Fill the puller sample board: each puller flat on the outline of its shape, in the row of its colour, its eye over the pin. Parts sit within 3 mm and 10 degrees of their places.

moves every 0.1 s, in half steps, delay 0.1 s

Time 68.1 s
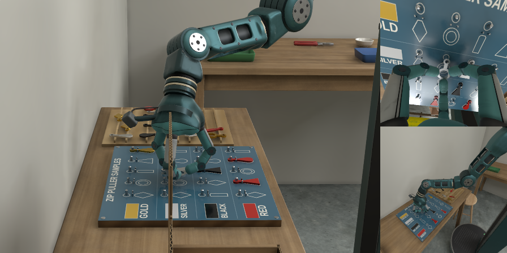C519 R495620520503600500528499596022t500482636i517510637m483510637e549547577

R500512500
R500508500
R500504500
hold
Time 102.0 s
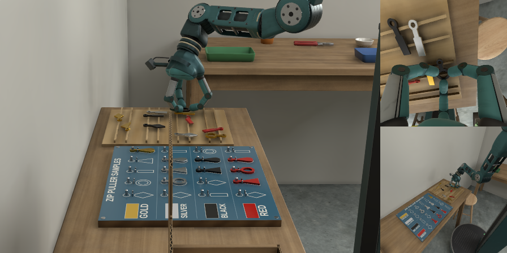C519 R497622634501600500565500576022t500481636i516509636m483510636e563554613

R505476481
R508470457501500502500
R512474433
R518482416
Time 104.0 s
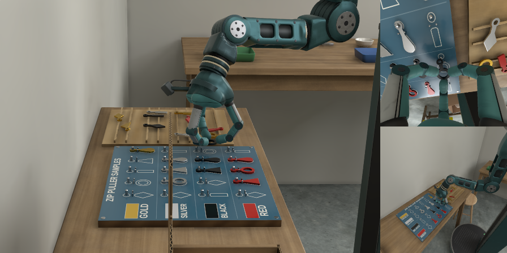C519 R511618562503600500564498577022t500481636i516509637m483510636e581557602

hold
R498502501499504498500
R497506503499506498500
R499508503
R500508500
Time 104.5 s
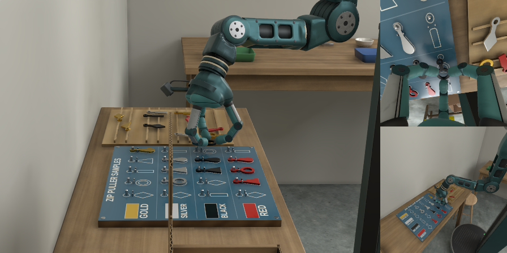C519 R511619562504600500566498575022t500481636i516509637m483510636e581557601

R500512500
R500516500
R500514500
R500510500
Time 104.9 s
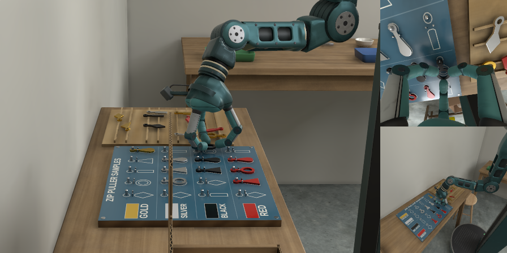C519 R511622562504600500566498575022t500481636i516509637m483510636e581557601

hold
hold
hold
Rt500501499i499499499m501499499
Rt500500499i499500500m501500500
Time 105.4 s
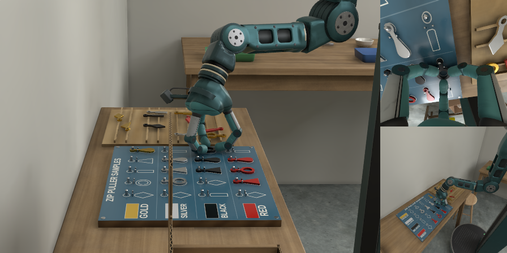C519 R511623562504600500566498575022t500481636i516509637m483510636e581557601

Rt500499500i501501500m499501500
Rt500498500i502501500m498501500
Ri503502500
hold
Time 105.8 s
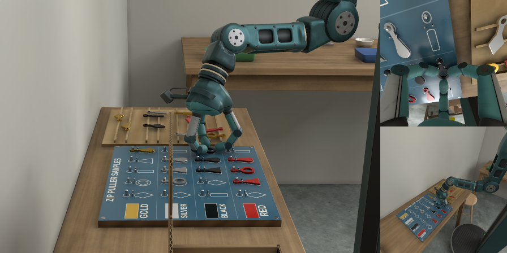C519 R511623562504600500566498575025t500479636i517510637m481511636e581557601

R500496500
R500486500
R500474500
R500462500
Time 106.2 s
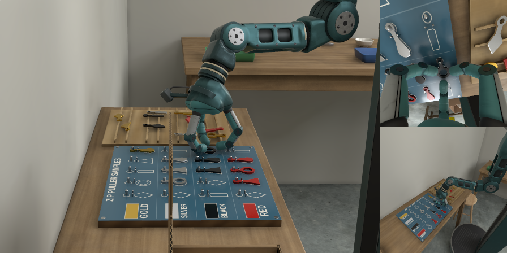C519 R511620562504600500566498575027t500479636i519511637m481511636e581557601

R500460500
R500466500
R500478500
R500490500
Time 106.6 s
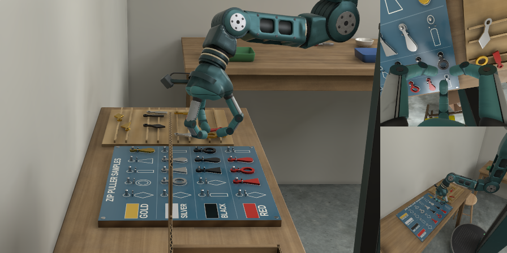C519 R511613562504600500566498575027t500479636i519511637m481511636e581557602

hold
hold
Rt500499501
Rt500492507i506504506m494503506
Rt500475516i523513516m478513516
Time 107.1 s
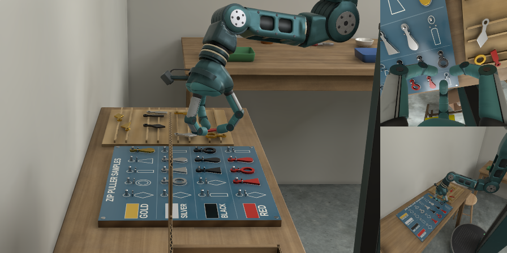C519 R511612562504600500566498575031t500476638i520512638m480512638e581557601

Rt500453516i538522516m462522517
Rt500453509i544526508m456526509
Rt500465500i529517501m471517501
Rt500482497i517510497m483510497
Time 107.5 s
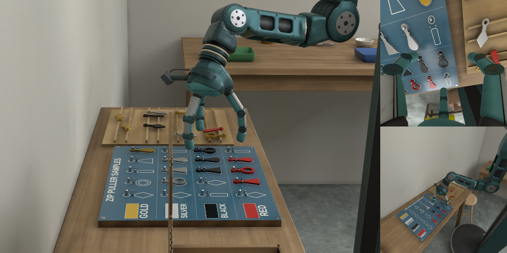C519 R511612562504600500566498575137t500423654i566538654m434538655e581557601

Rt500493498i507504498
hold
Rt500502500i498499500m502499500
Rt500511502i491495502m508495502
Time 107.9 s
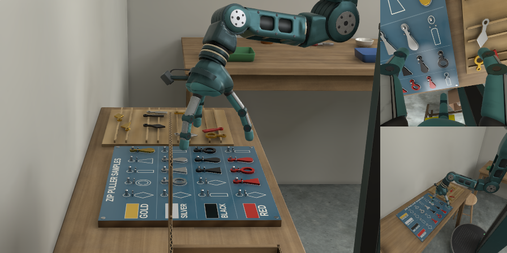C519 R511612562504600500566498575148t500417652i572541653m428542653e581557601

Rt500530506i480488505m520488505
Rt500530506i480488505m520488505
Rt500530503i480488503m520488503
Rt500530499i480488500m520488500
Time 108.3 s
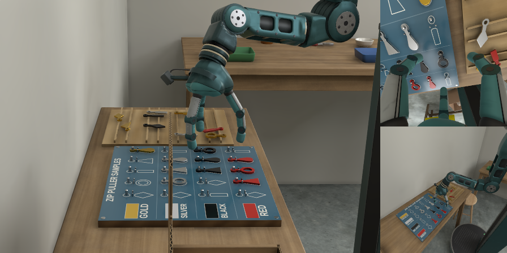C519 R511612562504600500566498575094t500450659i550529658m450529658e581557601

Rt500530496i484491499m520488499
Rt500526495i488493498m518489498
Rt500523494i491495497m516491498
Ri493496497m515492498
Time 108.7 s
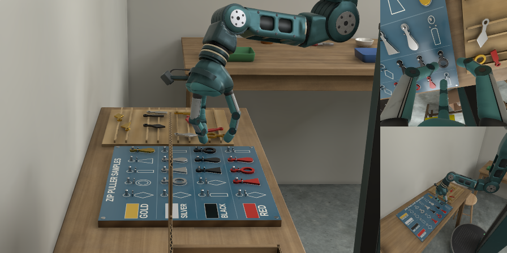C519 R511612562504600500566498575038t500486654i532519656m473516656e581557601

Ri495497497m514492498
Rm514492497
Rm513492496
hold
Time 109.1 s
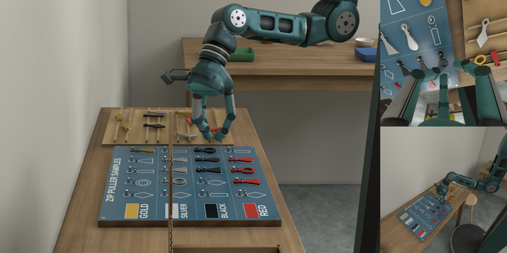C519 R511612562504600500566498575017t500494651i527516653m490506653e581557601

R495498509501498502500
R490498522
R485500535501496502500
R483500545499492503500
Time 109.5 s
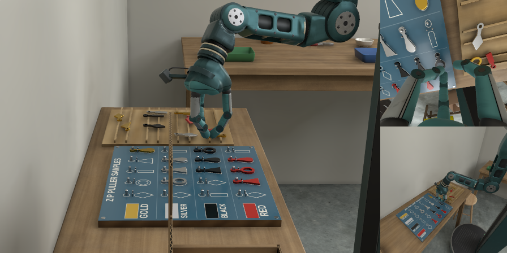C519 R509612567503600500564498577015t500493651i527516653m492505653e581557601

R480498548500492504500
R480500550502492504500
R481502547501492502500
R484502542501494502500
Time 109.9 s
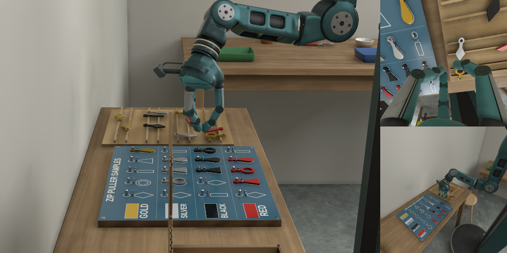C519 R505612577500600500559500580015t500493651i527516653m492505653e580557601

R488504532501496502500
R491504519
R496502511500498500500
hold
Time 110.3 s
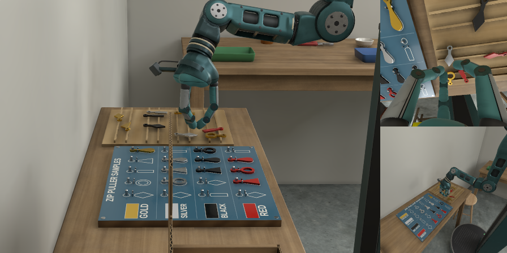C519 R503613582499600500557500582015t500493651i527516653m492505653e579557601

hold
hold
hold
R500508500
R500516500501502497500
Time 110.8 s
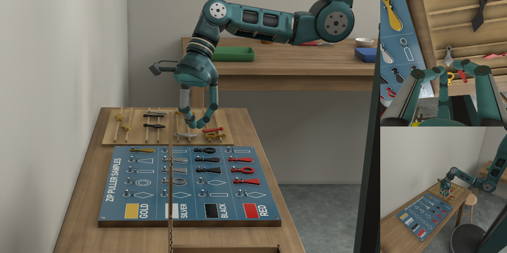C519 R503614582499600500558500582015t500493651i527516653m492505653e579557601

R500520500
R498520501
R500516500
R500510500
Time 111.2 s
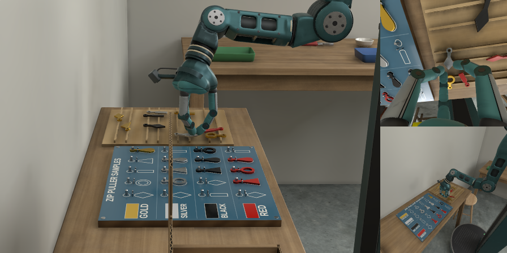C519 R503618582501600501558499581015t500493651i527516653m492505653e578557601

hold
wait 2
R501500502t500502501i495497500m504497500
R499500503
R499500503i495497500
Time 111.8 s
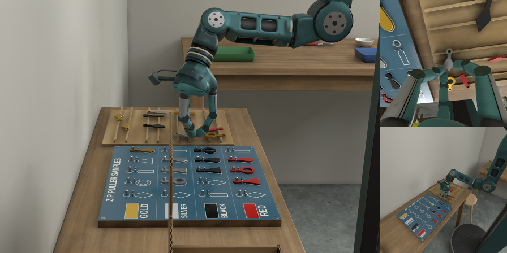C519 R503618582501600501558499581013t500493652i525514653m492505654e578557601

Ri495497500
Ri495497500
Ri495497500
Ri495497500
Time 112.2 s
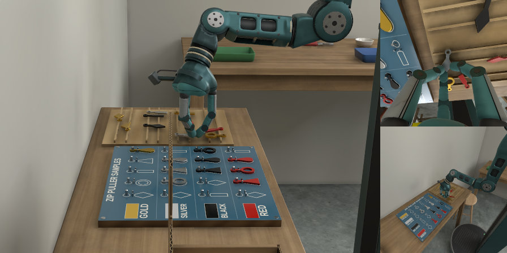C519 R503618583501600501558499581009t500494653i519511653m492504654e578557601

Rt500504498i496498498m507496496
Rt500507496i492495495m511493493
Rt500511494i488493493m515491490
hold
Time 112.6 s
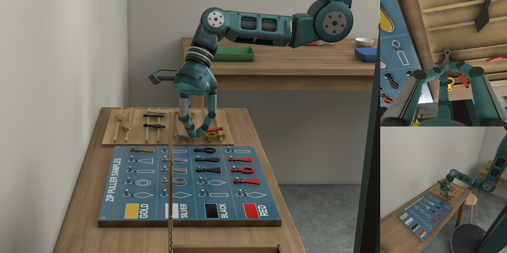C519 R503618583501600501558499581008t500494653i519511653m493504654e578557601

R498498501t500510495
R498492501
R499484498
R500476480498498501500
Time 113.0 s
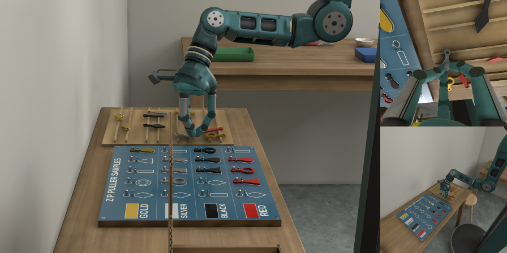C519 R502617583500600501558499581008t500494653i520511653m493504653e578557601

R499472459
R496474436499498503500
R496482417499496503500
R495490399500494500500
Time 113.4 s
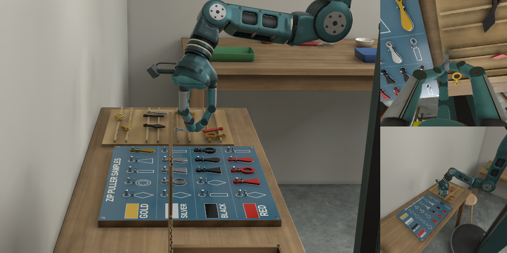C519 R502612572499600500557501582008t500494653i520511653m493504653e576557600

R494494387500494500500
R493496379498494501500
R495498373497494499500
R495500373499494498500
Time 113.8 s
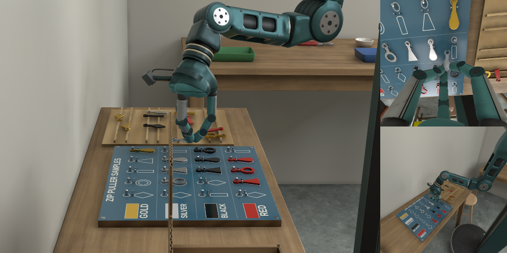C519 R501611547499600500553500585008t500494653i520511653m493504653e567555593

R494500376500494500500
R494502382498494501500
R496504391498494501500
R496508406
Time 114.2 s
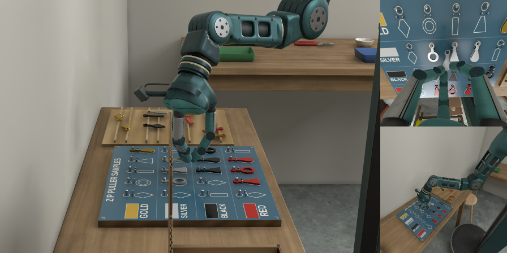C519 R499611518500600500548500587007t500494653i519511653m493504653e556550578

R496510421498496501500
R498510446
R499508468
R498504486
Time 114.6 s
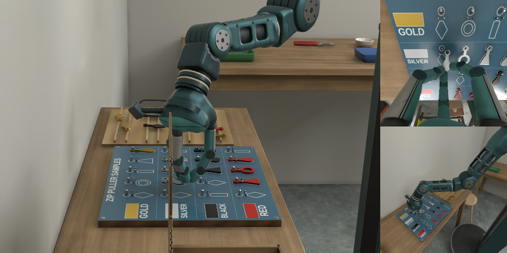C519 R499614505500600500547500588007t500494653i519511653m493504653e551545569

R498500496
hold
hold
hold
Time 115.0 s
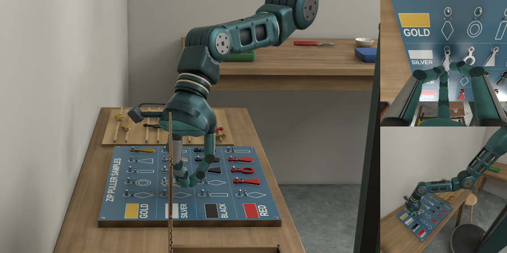C519 R499614505499600500547501588007t500494653i519511653m493504653e551545569

R501508502500498500500
R501516502500496500500
R499518503
R498516501500498500500
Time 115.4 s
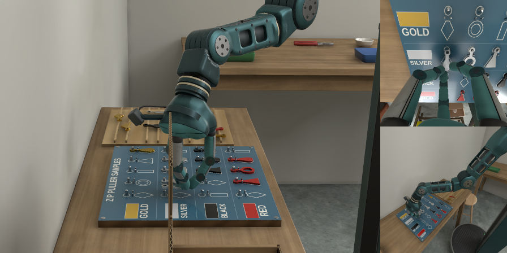C519 R499616505499600500545501589007t500494653i519511653m493504653e551545568

R500512500
R500508500
hold
hold
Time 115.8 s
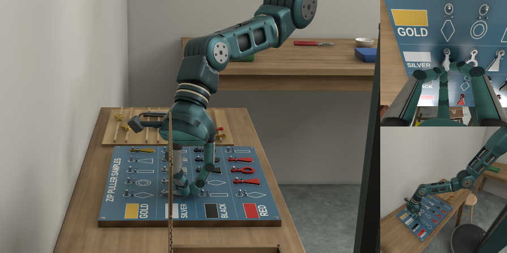C519 R499618505499600500545500589007t500494653i519511653m493504653e550544568

hold
Rt500499499i503501500m499500500
hold
Ri503501499m500500499
Ri503501499
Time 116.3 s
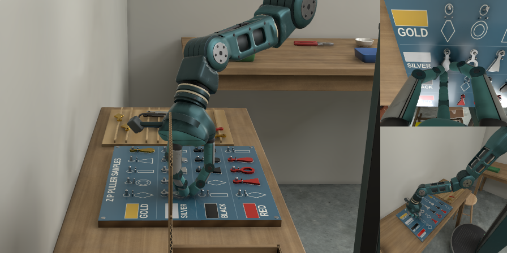C519 R499618505499600500545501589011t500493652i521512653m492505654e550544568

Ri503502500
Ri504502500m502499498
Ri504502500
Ri503502500m503499498
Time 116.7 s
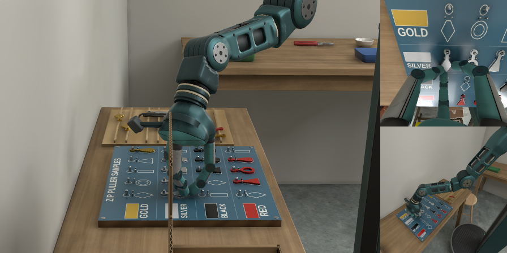C519 R499618505499600500545501589013t500493652i525514652m492505653e550544568

hold
hold
R500492500
R501484502
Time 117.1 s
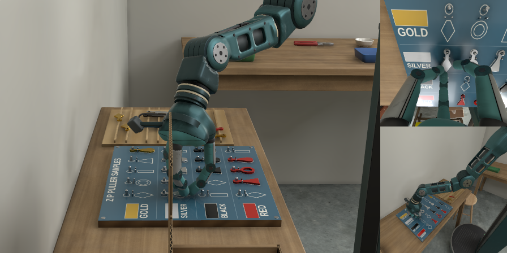C519 R499618505499600500545500589015t500493652i527515652m492505652e550544568

R497476514
R496472530501502497500
R492476552501504497500
R489482568502506499500
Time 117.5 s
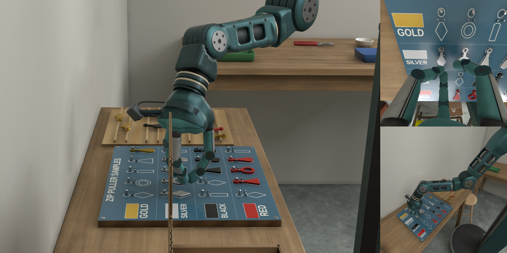C519 R498612511500600500546500589015t500493652i527516652m492505652e552547573

R487490584502506499500
R485494594500506500500
R484498603500508500500
R482500608500510500500
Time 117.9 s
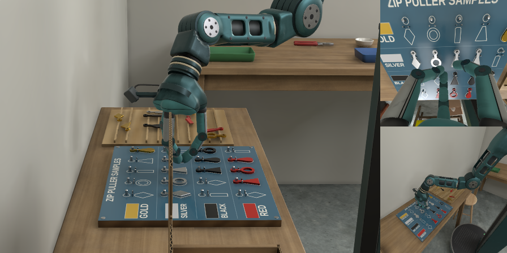C519 R494611531500600500551500586015t500493652i527516652m492505652e557552585

R480500614502510499500
R480500618502508499500
R481502620502508499500
R480502618500510500500
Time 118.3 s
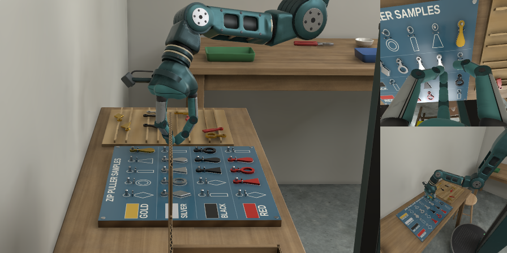C519 R490611557501600500556500583015t500493652i527516652m492505652e562555594

R480500614500510500500
R483500610502508499500
R484502603503508501500
R485506594503508501500
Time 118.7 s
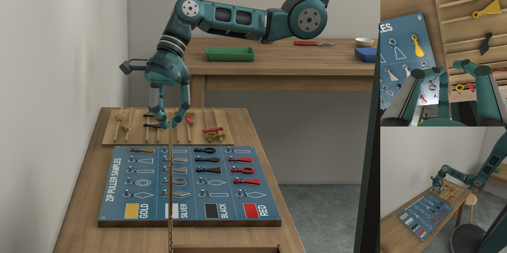C519 R486611581500600499562500579015t500493652i527516652m492505652e563555600

R485510581502506499500
R488510567500504500500
R492508547
R495506528502502499500
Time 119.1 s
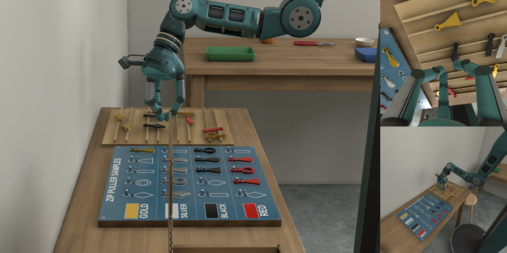C519 R484613596500600499565500576015t500493652i527516652m492505652e561555603

R497504512
hold
hold
hold
hold
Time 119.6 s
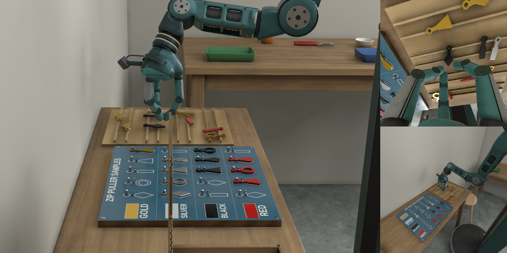C519 R484613597501600500565499576015t500493652i527516652m492505652e560555603

R501506502497502503500
R500514504493502505500
R499520503493502505500
R500520500
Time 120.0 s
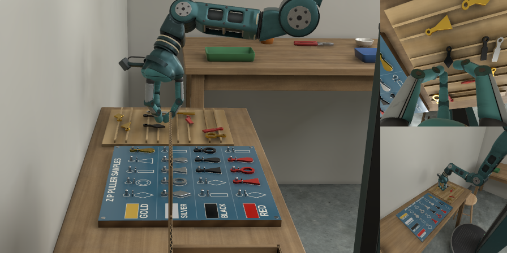C519 R483616597498600497566504575015t500493652i527516652m492505652e561555604

R502516499
R500510500
hold
hold
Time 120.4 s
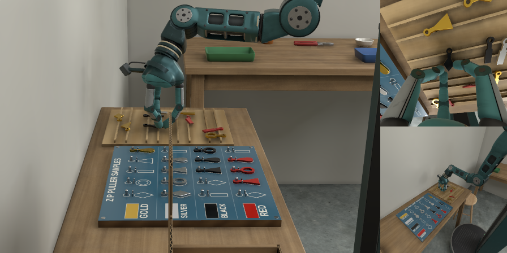C519 R483618597497600497566504575015t500493652i527516652m492505652e562555604

R500500500
hold
Rt500502500i498499500m502499500
Rt500503500i496498500m504498500
R501500502
R499500503i496498500
R499500503i496498500
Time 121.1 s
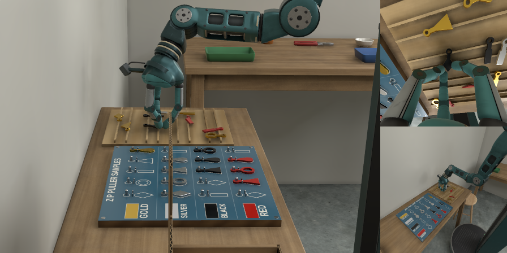C519 R483618598497600497566504575011t500493653i523513652m492504654e561555604

Ri496498500
Ri496498500
Ri496498500
Ri496498500
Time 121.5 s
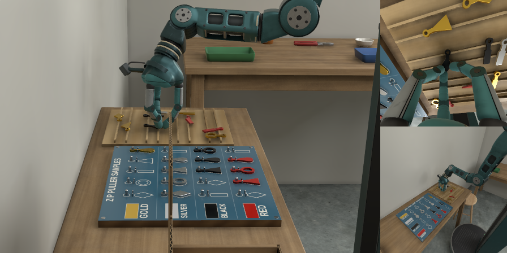C519 R483618598497600497566504575009t500493653i519511653m492504654e561555604

Ri498499499m505497497
Rt500506497i494497497m509495495
Rt500509495i490494495m513492492
R500500500
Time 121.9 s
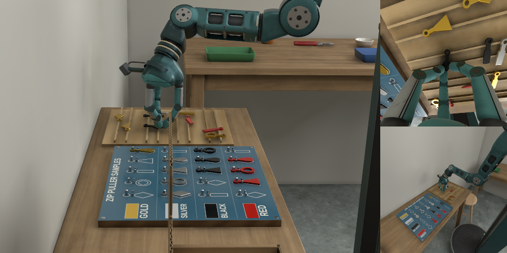C519 R483618598497600497566504575008t500494653i519511653m493504654e561555604

R500494500t500507496i492495496m511494493
R501484497m510494494
R507474482502498499500
R515468460504496498500
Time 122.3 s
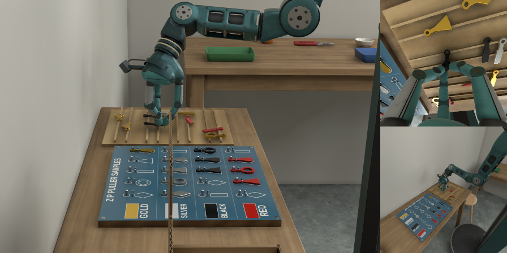C519 R484615596498600497566504575008t500494652i520511653m494504653e562555604

R525472439503494497500
R531480425501494497500
R536488412502494499500
R539494404502492499500
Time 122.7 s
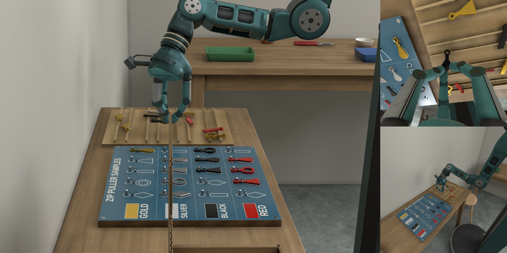C519 R490610581499600499562501578008t500494652i520511653m494504653e567556600

R542498396500490500500
R545500393500490500500
R546502390499490498500
R546502390499490498500i491495496m511494493
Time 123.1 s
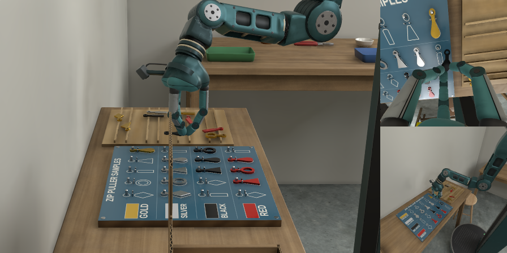C519 R500610558500600500556500583008t500494652i520511653m494504653e571556597

R544502391500490500500t500508496i490494496m512493493
R543502394500490500500t500509496i489494495m513492492
R540502402499492498500t500510495i488493494
R539504409497492499500
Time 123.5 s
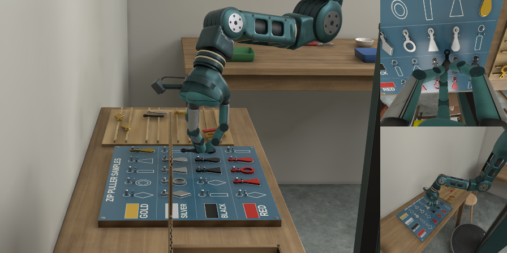C519 R509611535500600501550499586008t500494653i520511653m494504653e569556591

R533508420497494499500
R527512436500496500500
R517510455500496500500t500508496i490494496m512493493
R510508474t500507496i492495496m510494494
